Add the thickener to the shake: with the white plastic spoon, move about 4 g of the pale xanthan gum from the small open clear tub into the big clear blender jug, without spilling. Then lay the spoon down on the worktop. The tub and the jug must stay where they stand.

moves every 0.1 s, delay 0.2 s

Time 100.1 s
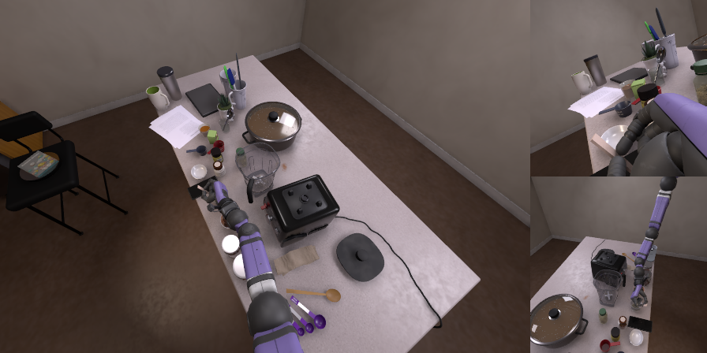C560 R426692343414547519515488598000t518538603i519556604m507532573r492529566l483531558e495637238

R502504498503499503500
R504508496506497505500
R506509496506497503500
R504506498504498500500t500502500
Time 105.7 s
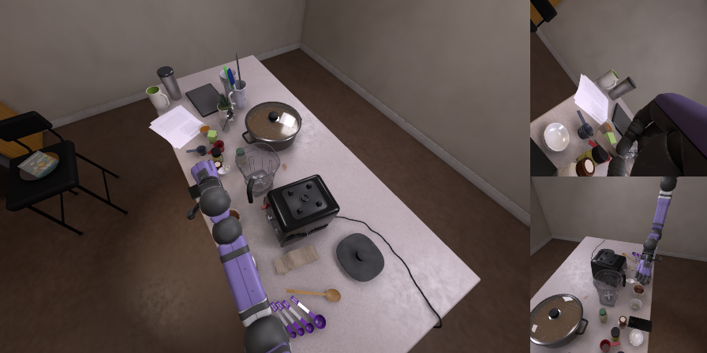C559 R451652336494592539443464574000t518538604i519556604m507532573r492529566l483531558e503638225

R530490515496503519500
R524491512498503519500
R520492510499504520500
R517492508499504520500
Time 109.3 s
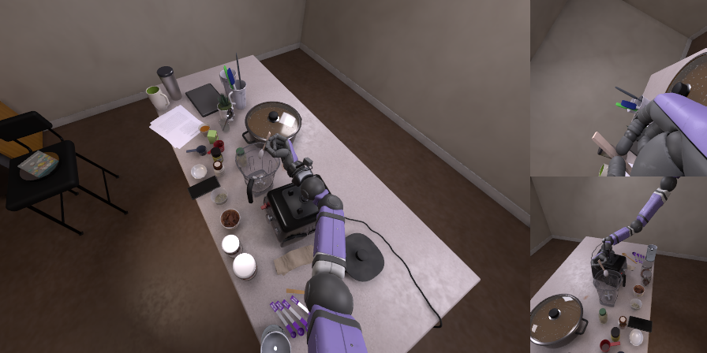C560 R492638365407480530528515595000t518538604i519556604m507532573r492529566l483531558e527630247

hold
hold
R500498501501499498500
R500495502501498495500
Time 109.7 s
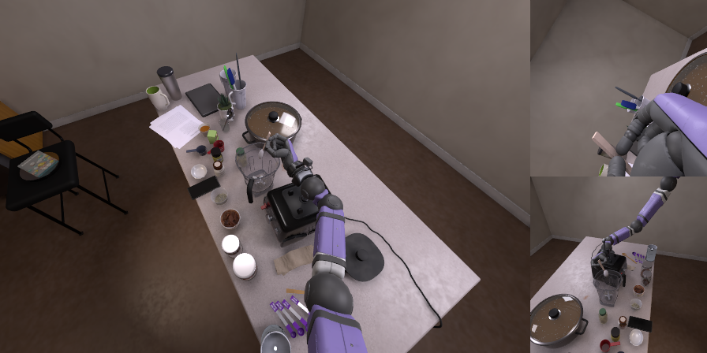C560 R492638365407480530528515595000t518538604i519556604m507532573r492529566l483531558e527630247

R499490505501497490500
R498488505502495485500
R497489506502494482500
R497491505502493481500
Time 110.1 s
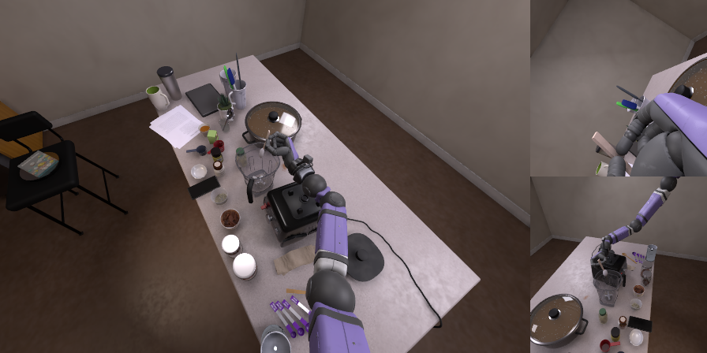C560 R491636366404489527526511596000t518538604i519556604m507532573r492529566l483531558e528627251

R496494504502493481500
R497495504502494480500
R497498502502494480500
R496500501502493481500
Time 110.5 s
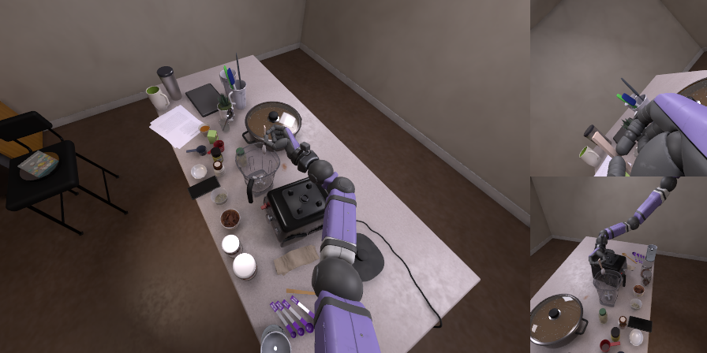C560 R490633368403514518519501598000t518538604i519556604m507532573r492529566l483531558e531620256

R496502501501493481500
R496503501501493481500
R497505501501493481500
R497506501501493481500
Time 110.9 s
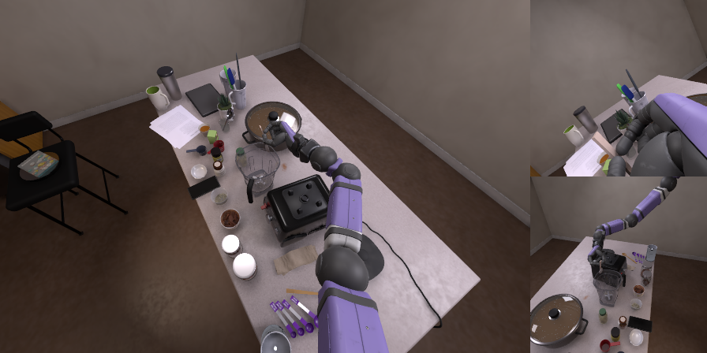C560 R489634368407536511511496599000t518538604i519556604m507532573r492529566l483531558e531615260

R496507500501492481500
R496507500501492481500
R497507500501492481500
R497508499500492481500
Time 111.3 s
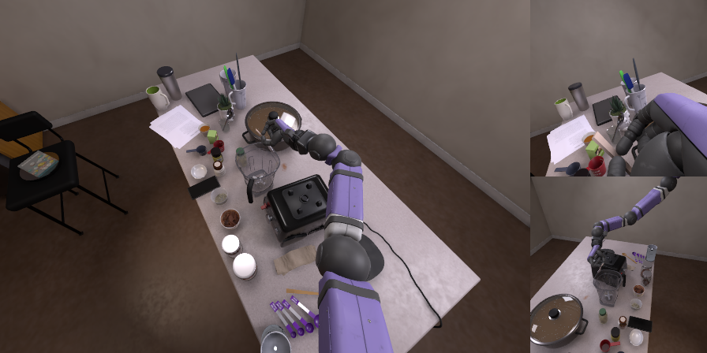C560 R488637368420559504499492600000t518538604i519556604m507532573r492529566l483531558e530609264

R497508499500492481500
R497508499500492481500
R498508499499492481500
R497508498499491482500
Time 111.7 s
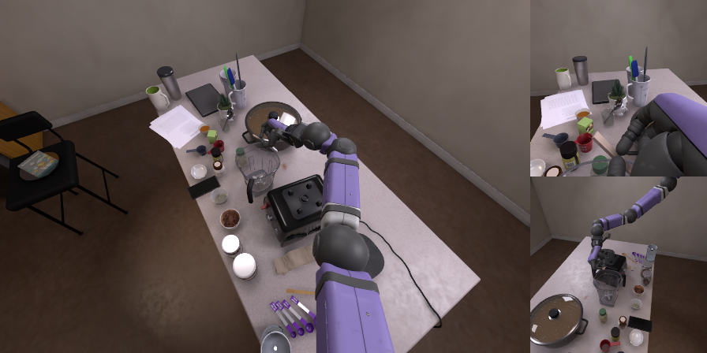C560 R487642367441580495484494599000t518538604i519556604m507532573r492529566l483531558e527603269

R497508498499491482500
R496507497498491482500
R496506497497491481500
R496505497497491482500
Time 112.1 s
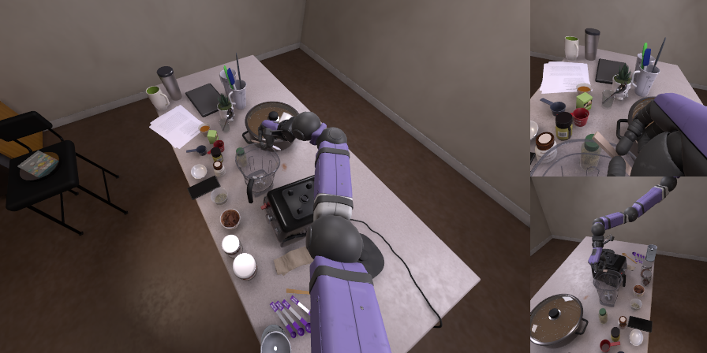C560 R487646366464593488471501596000t518538604i519556604m507532573r492529566l483531558e522598272

R495506496496491483500
R495504495496492484500
R495502496497494487500
R497501496498496492500
